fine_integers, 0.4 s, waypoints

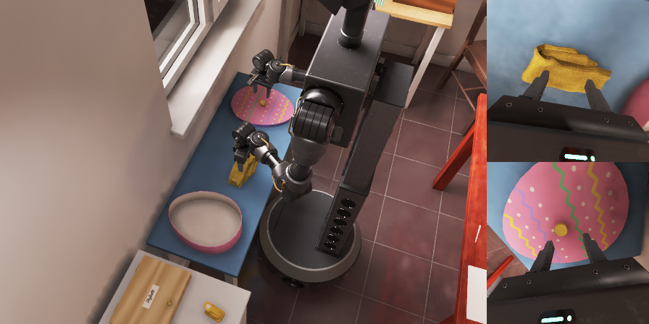R 410 -290 92, 0 0 -100, 99 -12 0, 56. L 352 85 56, 0 1 -100, 0 100 1, 69. Base. Camera -29 1034 1610, 21 -51 -84, -93 -37 0
41014,-28950,9218,23463,20871,-28,5585,35189,8549,5608,6,-31395,-82,6937,0,0,0

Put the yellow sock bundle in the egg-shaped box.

41006,-28957,9223,23462,20872,-24,5585,34730,8628,1471,23,-31394,-85,4037,20,0,1
